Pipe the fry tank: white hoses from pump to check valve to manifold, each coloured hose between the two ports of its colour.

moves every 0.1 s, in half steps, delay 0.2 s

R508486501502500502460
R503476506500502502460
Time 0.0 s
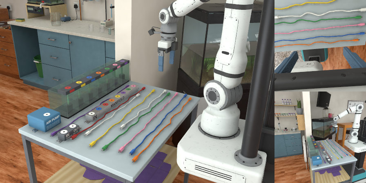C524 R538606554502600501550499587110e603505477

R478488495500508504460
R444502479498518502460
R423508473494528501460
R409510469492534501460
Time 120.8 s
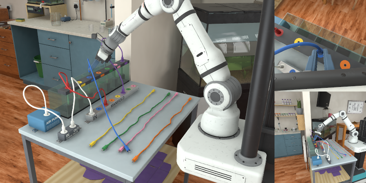C524 R444622584437578500499499600014e555524522

hold
hold
hold
hold
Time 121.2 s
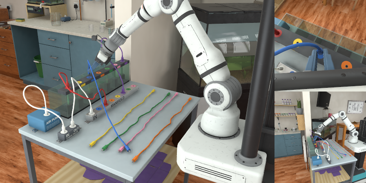C524 R444623584437578500500500600014e555524522

hold
R532528466
hold
hold
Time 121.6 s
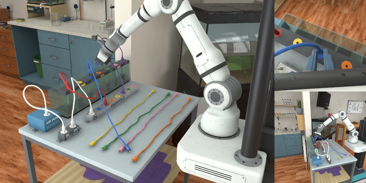C524 R444623584437578500500500600014e555524522

hold
hold
hold
hold
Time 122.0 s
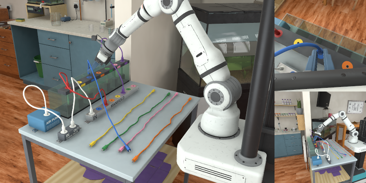C524 R444623584437578500500500600014e555524522

R532534470
R532540470
R534544470
R534544470491498495500
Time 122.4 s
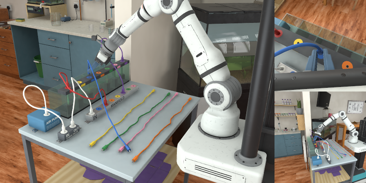C524 R444623584437578500500500600014e555524522

R534542470
R534544470
R536544468
R536546468
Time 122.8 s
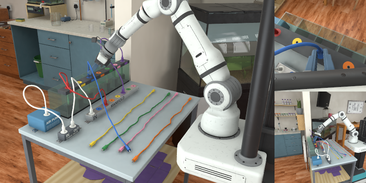C524 R444626584436577499499501600014e554525523

R536548468
R536550468495496491500
R536552468
R536556468
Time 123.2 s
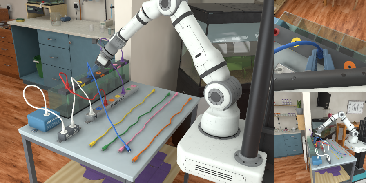C524 R444627584436577499501501600014e553526524

hold
hold
R534544468
R534540468495494489512
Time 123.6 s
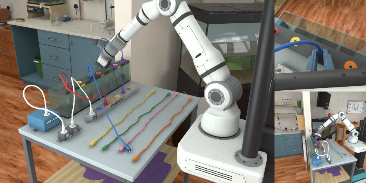C524 R444628584435576499501501600014e553526524

hold
R534538468495496491500
hold
hold
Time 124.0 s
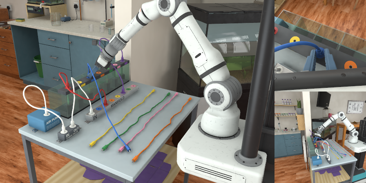C524 R444629584437577499500501600026e553527524

hold
hold
hold
hold
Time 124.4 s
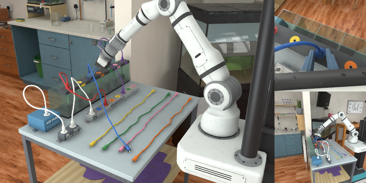C524 R444629584437577499500501600026e553526524

R550512468493500493496
R569490466491502489500
R583472460486508480500
R588470452479514471500
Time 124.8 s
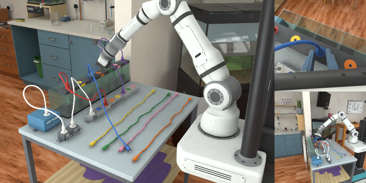C524 R447625584437578500501501600023e556524522

R589478444476518465500
R590484436476520463500
R588492426479520461500
R583500413478520463500
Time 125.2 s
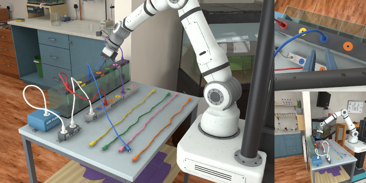C524 R458616579452588497514510599022e563518515

R580510401478520463500
R577518393478520463500
R574528386478518463500
R569536379478520465500
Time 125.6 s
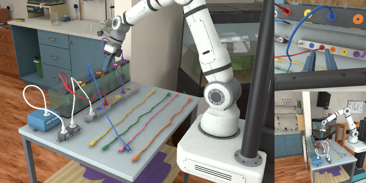C524 R469615565471596492531517594022e567514508

R565540377478520465500
R563540375478520465500
R563540375478520463500
R561542376480520463500
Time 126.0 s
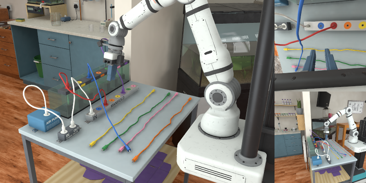C524 R476622544490598483547520586022e566513503

R557544378480520463500
R555546380480520465500
R557552380478520463500
R557556382480520463500
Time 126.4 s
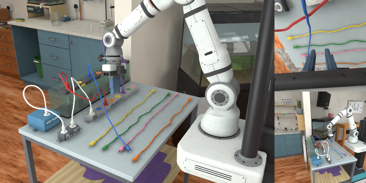C524 R483629523508595471563517576022e562514500

R554562386480520465500
R554566390480520465500
R553570394480520465500
R550570399480520465500
